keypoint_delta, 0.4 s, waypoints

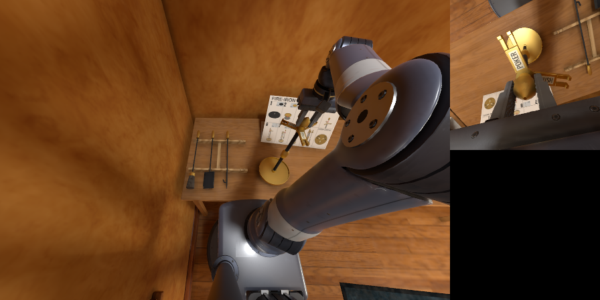R 286 401 374, -1 100 -1, -99 -1 15, 31. Base. Head 0 57. Camera 835, 0 84 54, 100 0 0

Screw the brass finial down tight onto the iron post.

R500501500511500525487499474 B500500500
